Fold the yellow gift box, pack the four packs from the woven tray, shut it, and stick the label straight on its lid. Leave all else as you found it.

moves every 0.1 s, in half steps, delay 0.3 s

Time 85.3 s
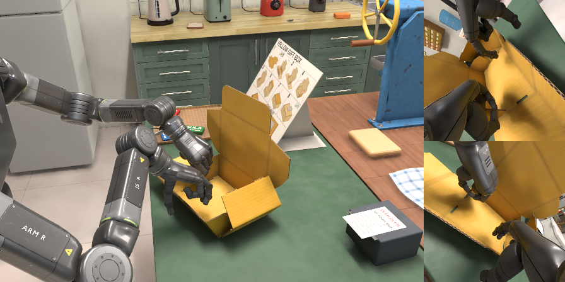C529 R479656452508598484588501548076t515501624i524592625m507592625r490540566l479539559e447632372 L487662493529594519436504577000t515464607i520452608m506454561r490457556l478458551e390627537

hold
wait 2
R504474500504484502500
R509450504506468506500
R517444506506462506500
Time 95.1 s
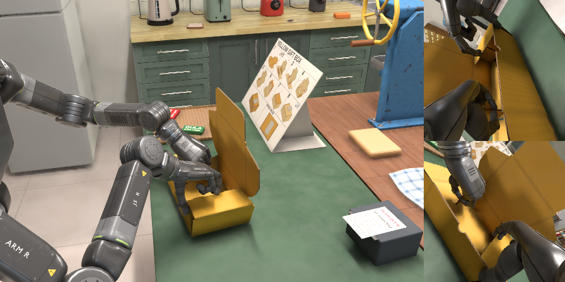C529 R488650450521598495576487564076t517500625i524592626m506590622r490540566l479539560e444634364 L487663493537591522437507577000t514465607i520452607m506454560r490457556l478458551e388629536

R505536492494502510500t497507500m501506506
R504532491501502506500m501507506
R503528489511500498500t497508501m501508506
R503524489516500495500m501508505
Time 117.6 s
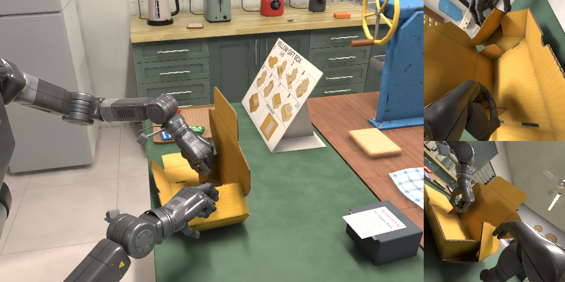C529 R490648433547577542542438567076t515502625i523592625m506593625r490540566l479539560e414643334 L487662494522596519430502572000t516461605i519447606m507454562r490457556l478458551e392627536

R495498524 L502490503
R495498515 L503488501
R494498513 Lt505477483
R494498513 L499498498
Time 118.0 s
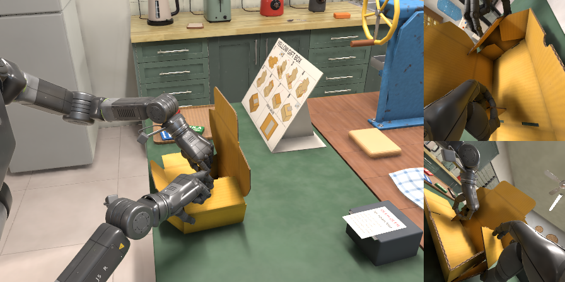C529 R487647443547578542542438567077t514501624i524592625m506593625r490540566l479539560e414648345 L487662494520596519430501572000t516461606i519447607m507455562r490457556l478458551e393626536

R495500512
R496500509t502501500
hold
Rt502502500
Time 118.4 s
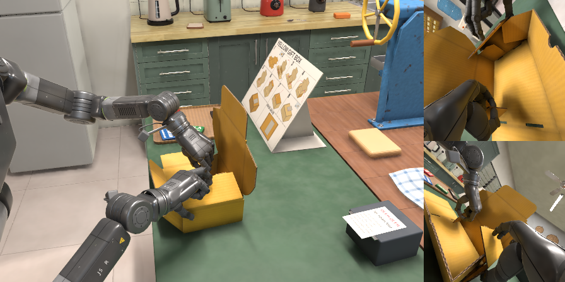C529 R486647446547578542542439567077t514500624i524592625m506593625r490540566l479539560e414649348 L487661495520596519430500572000t516461606i519447607m507455562r490457556l478458551e393626536

hold
Rt503502500
R499498503
R499498505 L499502498
R500498507t502502501
R500500507t502503501 L497504499
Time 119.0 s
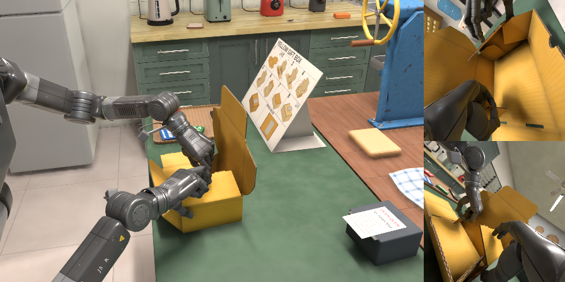C529 R486647447547578542542439567077t514501624i524592625m506593625r490540566l479539560e414650349 L487661495520596519430500572000t516461606i519447607m507455562r490457556l478458551e393626536

L497508499
L497514499
L497516499
L497520499
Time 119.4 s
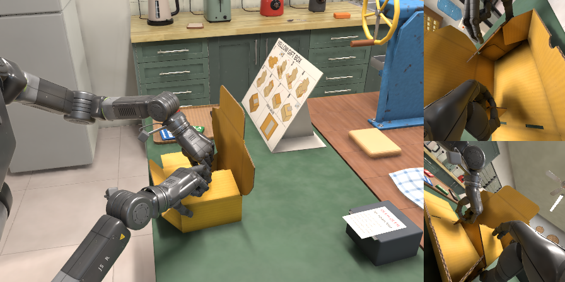C529 R486647449547578542542439567077t515500624i524592625m506593625r490540566l479539560e414650350 L487661495520596519430501572000t516461606i519447607m507455562r490457556l478458551e393626536

R491500493 L497526499
R480502486502502499500t501502500 L497530502
R469504483503504498500 L497532502
R466504485504504500500t499499500
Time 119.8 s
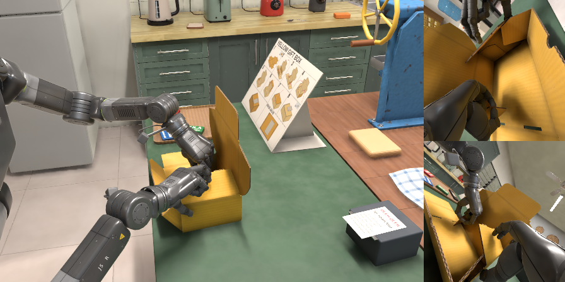C529 R486647449547578542542438567076t516501625i524592625m506593625r490540566l479539560e414650350 L487662494521596519430501572000t516461606i519447607m507455562r490457556l478458551e393626536

R465506488504502500500
R467506487503502498500
R465506488503506498500t499499500
R465506493503510498500
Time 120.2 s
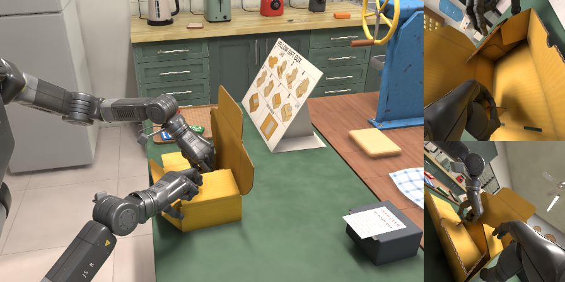C529 R479647446549576543542437565075t516503625i524592625m506593625r490540566l479539560e406652348 L487662494522596519430502572000t516462605i519447606m507454562r490457556l478458551e393627536

R469506500503518498500
R475506505504528495500
R483504515504534495500e394514591
R492500521502532496500e415504592
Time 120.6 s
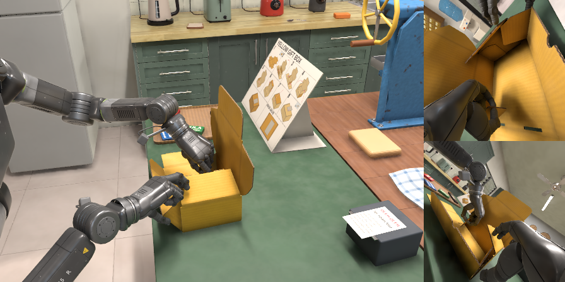C529 R471648443552574543544434561076t515501625i524592625m506593625r490540566l479539560e394654348 L488662494522596519430502572000t516462605i519447606m507454562r490457556l478458551e393627536

R499500517502520499500e447500564
R504502507500508500500e479498527
Re497500502
Ri499500500
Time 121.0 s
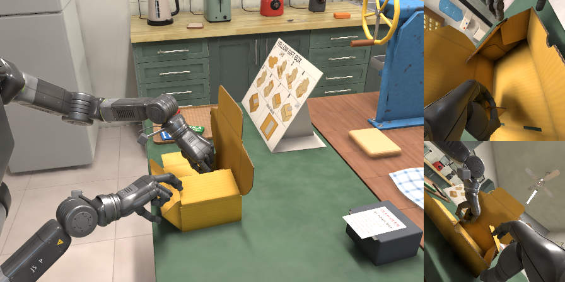C529 R467648445562571533554431548076t515501625i524592625m506593625r490540566l479539560e374657365 L487662494522596519430502572000t516462605i519447606m507454562r490457556l478458551e393627536

R504500500500500500500
hold
R505498501
R508496502502500499500 L497532502
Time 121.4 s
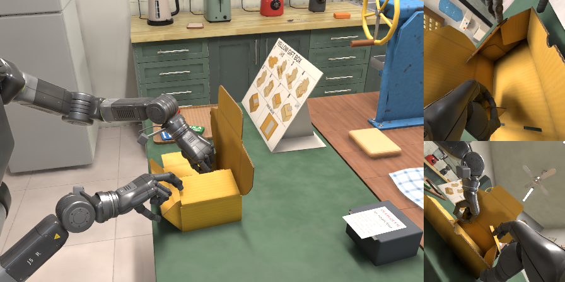C529 R467649446564571531555431546077t515501625i524593625m506593625r490540566l479539560e371657368 L488662494522596519430502572000t516462605i519447606m507454562r490457556l478458551e393627536

R511496503503498498500 L497534502
R514494503503498498500
R514494503502498499500 L497536502
R514498503
R515500505497500502500e523502496
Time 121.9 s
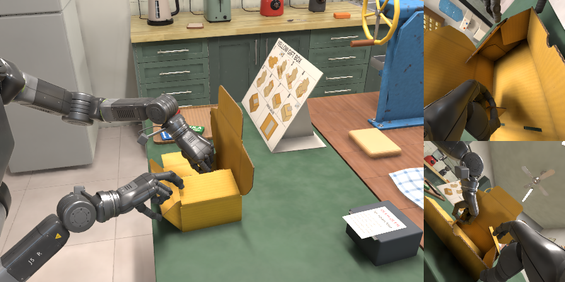C529 R468648446564570532554429546077t515501625i523593625m506593625r490540566l479539560e372657369 L487662494522596519430502572000t516462605i519447606m507454562r490457556l478458551e393627536

R516500504496500505500e528504497 Li505519486
R516498504e525504499
R515498505498500504500e523502500
R515500505496502505500t500501499e525500499
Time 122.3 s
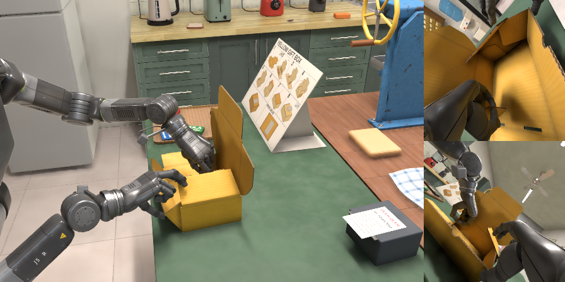C529 R470647447564570532554429546077t515501625i523593625m506593625r490540566l479539560e376658368 L487662494522596519430502572000t517462605i519447606m507454562r490457556l478458551e393627535

R516500504496502505500e524500502
R516500504498502504500e523502503
R515500505498502504500e523502503
R515500505496502505500t500502501
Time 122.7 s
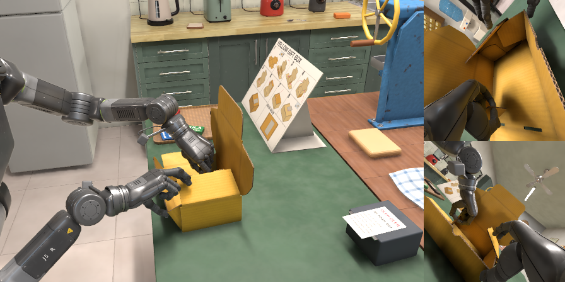C529 R473647448562572530556432548077t515500624i523593625m506593625r490540566l479539560e382658368 L488662494522596519430502572000t517462605i519447606m507454561r490457556l478458551e393627535

R516500504496502505500
R516502504496502505500e523498503
R516502504496502505500e526498501
R516502504496502505500e526498501
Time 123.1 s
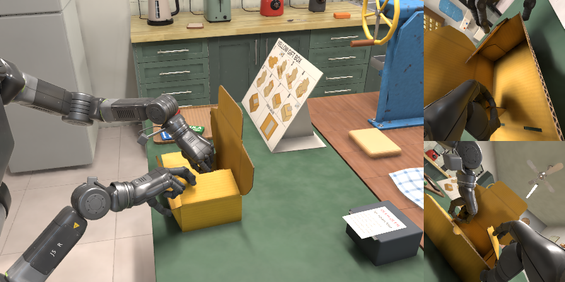C529 R475647449560575527559435548077t515501624i523593625m506593625r490540566l479539560e387658369 L488662494522596519430502572000t517462605i519447606m507454561r490457556l478458551e393627535

R517502506496502505500t499501500e524500505
R517502506496502505500e524498505
R516502504496502505500e524498505
R516502504496502505500e524498502
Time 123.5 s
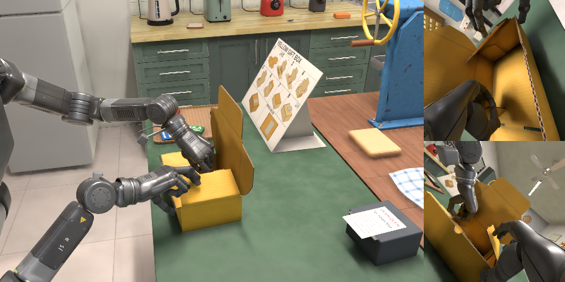C529 R477647449558578524562439549076t516501624i523593625m506593625r490540566l479539560e392658370 L488662494522596519430502572000t517462605i519447606m507454561r490457556l478458551e393627535

R516502504496502505500i501500500e524498502
R514502503498500504500
Rt499502500
R507502500
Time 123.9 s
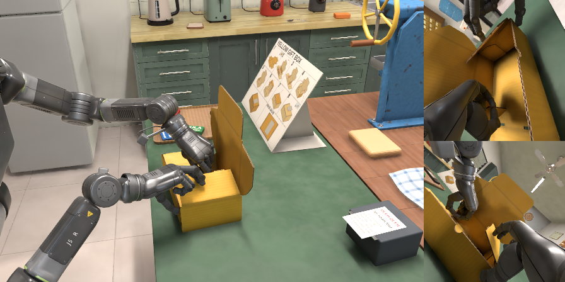C529 R480647450556580521565442550077t515501624i523593625m506593625r490540566l479539560e397658371 L488662494522596519430502572000t517462605i519447606m507454561r490457556l478458551e393627535

Ri500499500
hold
R507504503495500508500e518496503
R508508505485500518500e551490507
R509512507479500527500t499503501e577480508
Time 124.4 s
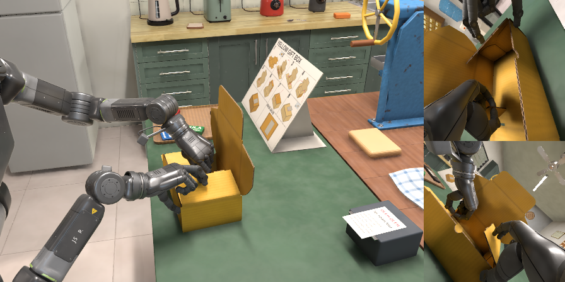C529 R481647450554582520566444550077t515500624i524592625m506593625r490540566l479539560e400657371 L488662494522596519430502572000t517462605i519447606m507454561r490457556l478458551e393627535

R510514508476500530500e593472508
R512516509476500530500e594464509
R514518508475500533500e592460513
R515518505477504532500m500499500e582458516
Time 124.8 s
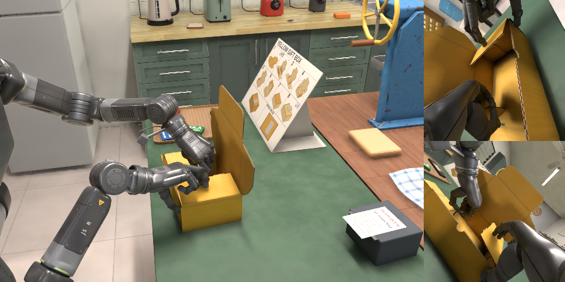C529 R481649451545588513571456555076t515502624i524592625m506593625r490540566l479539560e409655372 L488662494522596519430502572000t517462605i519447606m507454561r490457556l478458551e393627535

R513520502478506529500i500501500e565460520
R511518498483506522500e544470516
Rt500502500
R504508500499500505500t500501499
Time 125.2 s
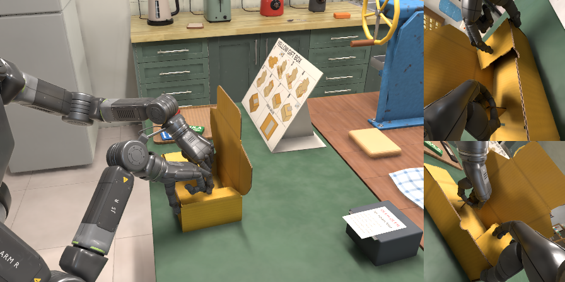C529 R482652452524597496579483559076t514502625i524592625m506593625r490540566l479539560e428647375 L488662494522596519430502572000t517462605i519447606m507454561r490457556l478458551e393627536

R504506500
Rm500498501
hold
R506506499498504504500e507494500
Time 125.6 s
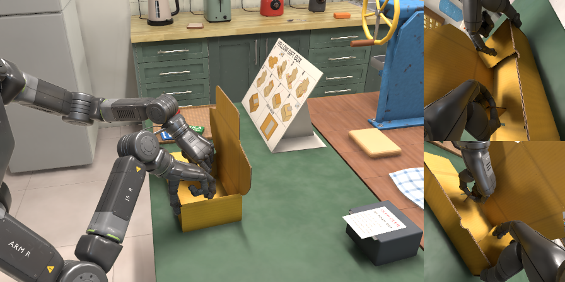C529 R483654451514598488581495558076t515502625i524592625m506593625r490540566l479539560e434643376 L488662494522596519430502572000t517462605i519447606m507454561r490457556l478458551e393627536

R508510498493508509500m500498500e521484504
R511510498491510512500e530476503
R510510497494514513500m499498500e530474503
R510510494494516510500t499502501e524478502
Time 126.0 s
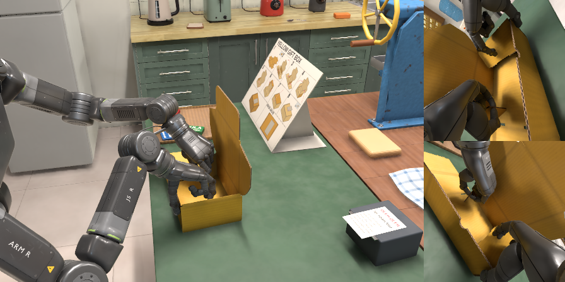C529 R483654451513598488582496557076t515501624i524592625m507593626r490540566l479539560e435643377 L488662494522596519430502572000t517462605i519447606m507454561r490457556l478458551e393627536

R510508494497516507500e517486501
R509508495498512504500e510492501
hold
Rm497499501
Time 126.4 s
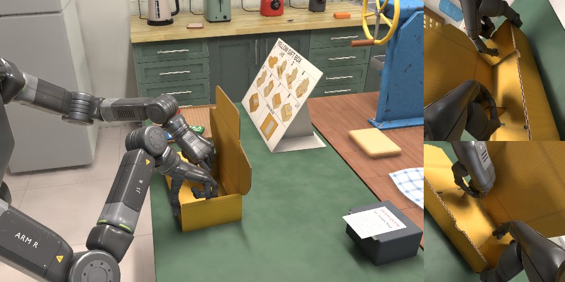C529 R483655451504598482587505550077t515501624i524592625m507592625r490540566l479539560e441637377 L488662494522596519430502572000t517462605i519447606m507454561r490457556l478458551e393626536

Rt501503501
hold
Rt502503500
R505508492t501499500i500494500m498494500
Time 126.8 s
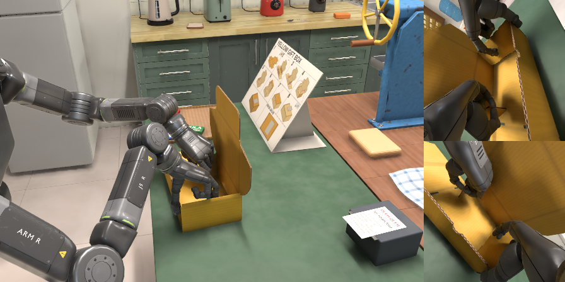C529 R484655451503598481589506546077t514500624i524592625m508592625r490540566l479539560e442636378 L487662495522596519430502572000t516462605i519447606m507454561r490457556l478458551e393627536

R500508493t501498500i500489500m499488500
R496508493500504500500i500488500
R493506497i500488500m499488500
R492504495t500499500i500490500m499488500
R492504495502500499500t500499500i500495500m499488500
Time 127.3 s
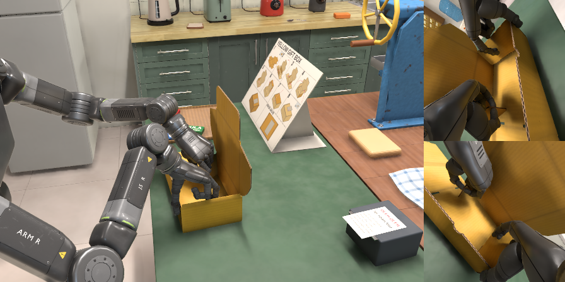C529 R483656450503598481589506546074t515500625i524587625m507589625r490540566l479539560e442636377 L487662494522596519431502572000t516462605i519448606m507454561r490457555l478458551e393627535

R492504495t500507501i500497500m499496499
R492506495t501528500i499489498m498489497r500500498l500501498
R492506495500502500500t502545494i498481495m498481494r500500497l501500497
R493504497t503544489i498479493m498477492l501500497
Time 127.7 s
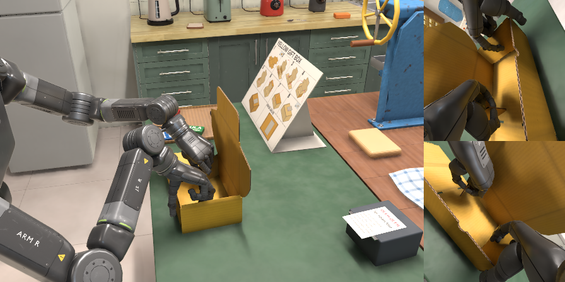C529 R482656450504598482589505545064t515498625i524574625m508580626r490540566l479539560e441637376 L488662494522596519431502572000t516462605i519448606m507454561r490457555l478458551e393627535

R493502497502502499500t503532488i498485495m499481494r500500497l501500497
R493500500t502517492i498485498m499484498r500500497
R492500502501500497500t501503499i499489500m500494503r500500497l500500498
R492502502t500498501i500491500m500501505r500500497l500500498
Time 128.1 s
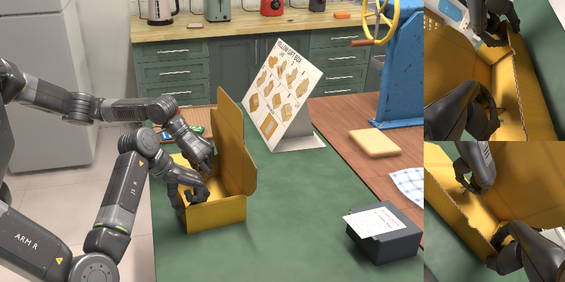C529 R479657449504598482589504545010t516535622i522556621m506564621r490540563l479539557e440638375 L488662494522596519431502572000t516462605i519448606m507454561r490457555l478458551e393627535

R491504501t500493501i501497500m501508505l500500498
R490506499500500500500t500492502i501498500r500501497l500501498
R492508498t500492501i501499500m500505502l500501498
Rt499496502i501515501m500514503r500500505l500499504
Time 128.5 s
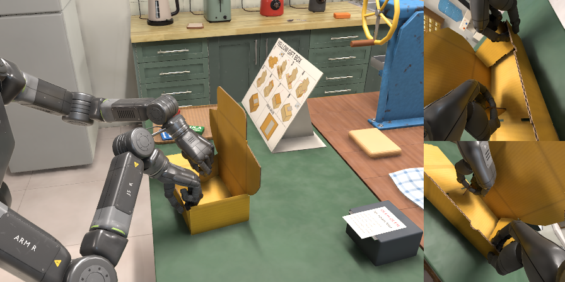C529 R478656449506598483590502544000t516536622i522551623m506551621r491540560l479539554e439639375 L488662494522596519431502572000t516462605i519448606m507454561r490457555l478458551e393627535

R497508499t499493501i500520500m500522503l500499505
Rt499493501i500523499m500524503
Ri500510500m500518502l500500502
Ri500501500m500510500r499500502l500500502 L504502500500500500500
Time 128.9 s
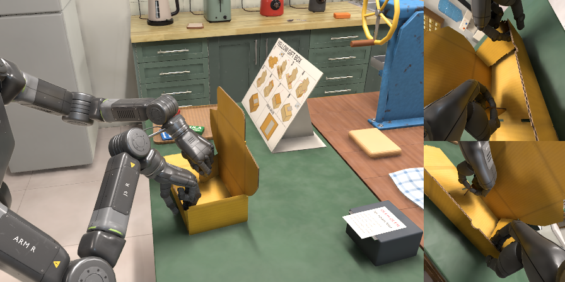C529 R476656449507598484590501544014t516528623i524556625m506557622r491541559l479540553e438640375 L488662494522596519431502572000t516462605i519448606m507454561r490457555l478458551e393627535

R503500501m500504500
Ri500497500m500500501r500500502l500500502
Rm500497500
R499500498m500495500r500500501
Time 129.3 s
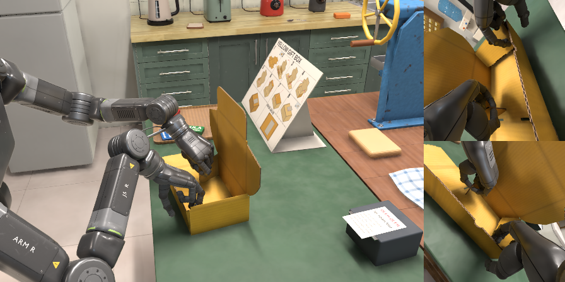C529 R476657449506598483590502545042t515521624i524575625m506581625r490540564l479539558e438640374 L487662494522596519431501572000t516462606i519448606m507454561r490457555l478458551e393627536

Rm500493499
Rm500493500 L498504501
Rm500493500
R498500497m499494500 L495516503500500504500
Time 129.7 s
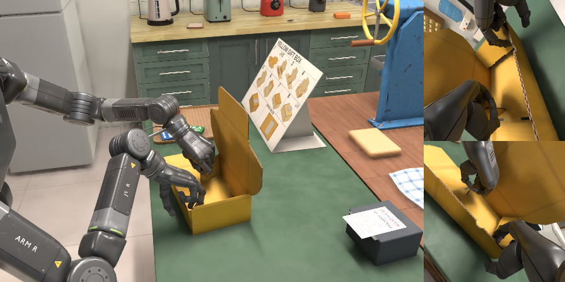C529 R476657449506598483590502545041t514521624i524572625m507581626r490540566l478539560e438640375 L488662494523596519431502572000t516461606i519448607m507454562r490457555l478458551e393627535

R497502495 L490536503501500506500
R497502495 L489542504
Rm500497499
hold
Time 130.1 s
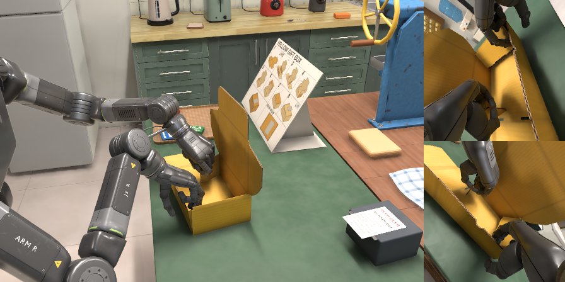C529 R476657449506598483589502545037t514521624i524572625m507573626r490540566l478539560e438640375 L488662494522596519431502572000t516461606i519447607m507454561r490457555l478458551e393626536

hold
R507500496501486502500 L491540501500498507500
R511500496501472502500m499499500
R513500495499466503500m499501501
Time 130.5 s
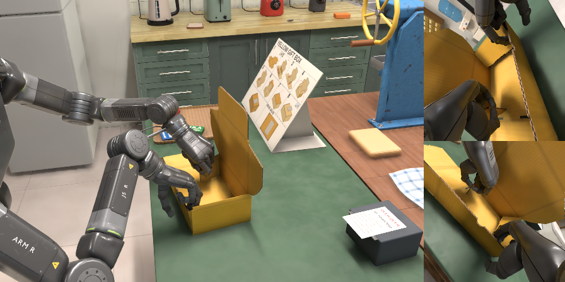C529 R475657448507598483589502545036t515521624i524572625m506571625r490540566l478539560e438640374 L488662495523595519431502572000t516462605i519447606m507454561r490457555l478458551e393626536

R513498495499466503500
R513498495502466503500m500503501
R515498494502466503500m500503501
R513498495499466503500m500503501
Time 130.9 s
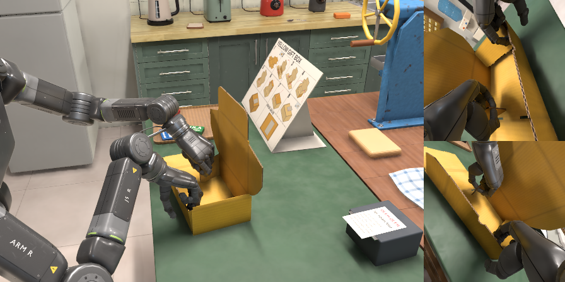C529 R476657448508598484581503558035t515521624i524572625m506569624r490540566l478539560e439639370 L488662495522596519431501572000t516462605i519447606m507454561r490457555l478458551e393627535

R513498495499466503500
R511500496499468503500
R511500496499470503500
R511500496499472503500m500501500
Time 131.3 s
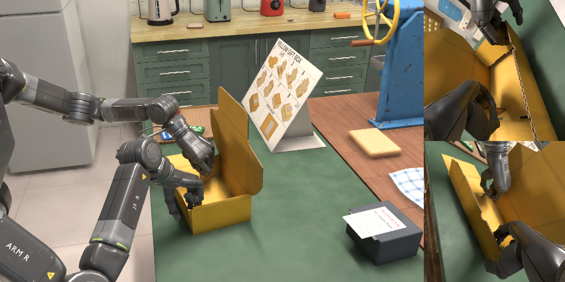C529 R478656447510599487564504577036t515521624i524572625m506572625r490540566l478539560e441636363 L488662494522596519431502572000t516462605i519447606m507454561r490457555l478458551e393627535

R511500496499472503500
R510500497499472503500
R510500497501476502500
R512500500501484502500m500499500
